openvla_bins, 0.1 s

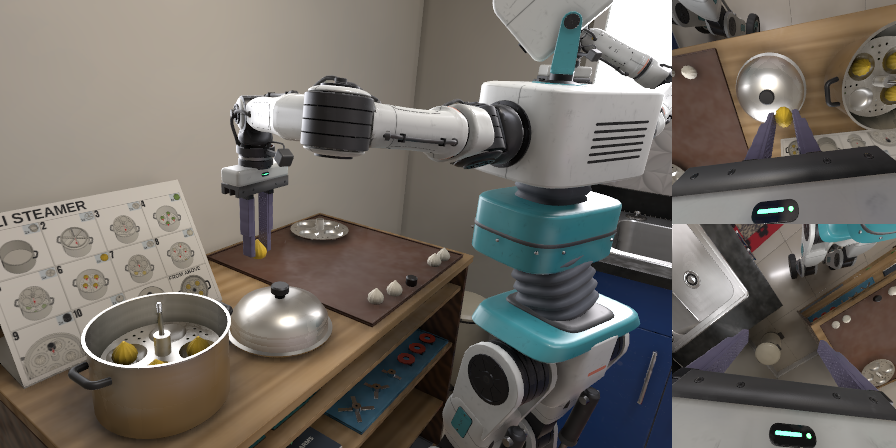R 601 -263 1323, -5 94 33, -98 2 -21, 128. L -155 45 942, -4 94 34, -60 25 -76, 31. Base. Camera 558, 5 -94 -33

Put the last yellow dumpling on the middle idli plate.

128 128 128 128 128 128 255 113 129 111 128 128 128 59 128 128 128
